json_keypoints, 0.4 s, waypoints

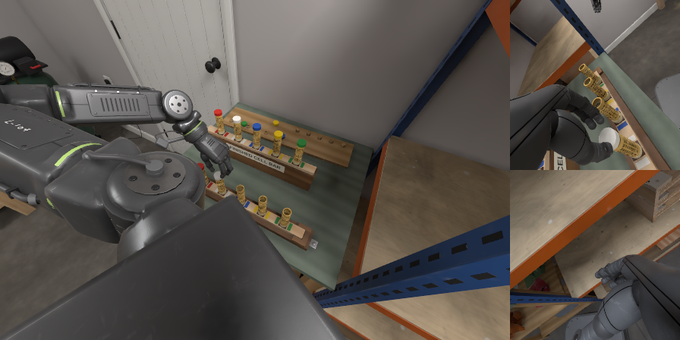R 263 -329 105, -14 87 -48, 76 -21 -61, 81, tips 13 -10 103, 18 89 104, 3 90 105, -11 90 102, -24 88 86. L 208 393 147, 0 0 -100, -46 89 0, 25, tips 13 -20 105, 19 -57 106, 5 -58 105, -8 -34 55, -18 -33 50. Base. Head 53 53. Camera 94 60 595, 36 49 -80, 80 -60 0
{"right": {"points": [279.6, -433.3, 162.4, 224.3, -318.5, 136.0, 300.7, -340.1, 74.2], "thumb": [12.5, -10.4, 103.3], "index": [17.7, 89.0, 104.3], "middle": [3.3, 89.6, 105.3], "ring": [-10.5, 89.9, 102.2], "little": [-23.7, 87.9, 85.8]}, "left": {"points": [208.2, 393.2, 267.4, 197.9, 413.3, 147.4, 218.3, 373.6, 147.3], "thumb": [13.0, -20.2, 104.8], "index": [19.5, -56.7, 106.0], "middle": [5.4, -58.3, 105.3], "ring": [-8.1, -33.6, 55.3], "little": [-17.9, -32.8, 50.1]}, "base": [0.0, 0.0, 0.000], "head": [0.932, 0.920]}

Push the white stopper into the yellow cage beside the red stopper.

{"left": {"points": [208.2, 393.1, 267.3, 201.6, 406.1, 147.4, 214.6, 380.8, 147.3], "thumb": [13.0, -28.7, 104.8], "index": [19.5, -47.3, 105.8], "middle": [5.4, -50.2, 105.3], "ring": [-8.1, -33.8, 55.1], "little": [-18.0, -32.9, 50.5]}, "base": [0.0, 0.1, 0.000]}
